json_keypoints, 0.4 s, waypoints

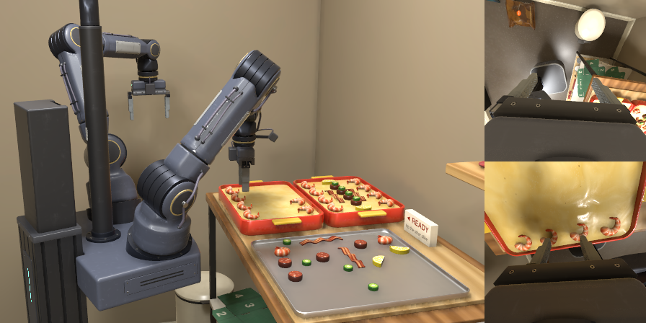R 410 -1 111, 1 1 -100, -44 -90 -1, 58. L 310 433 265, 0 0 -100, 96 -27 0, 110. Base. Camera -488 -1330 601, 54 80 -25, 83 -56 0
{"right": {"points": [409.7, -1.6, 231.5, 427.3, 34.1, 111.7, 393.4, -35.9, 111.2]}, "left": {"points": [310.1, 432.7, 384.9, 372.9, 415.4, 265.0, 247.7, 450.1, 264.8]}, "base": [0.0, 0.0, 0.000]}

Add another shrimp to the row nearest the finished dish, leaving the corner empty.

{"right": {"points": [366.1, -154.3, 221.4, 395.6, -128.5, 101.5, 336.7, -179.4, 101.3]}, "left": {"points": [310.1, 432.2, 384.9, 373.0, 415.2, 265.0, 247.7, 449.8, 264.9]}, "base": [-0.1, 0.2, 0.000]}
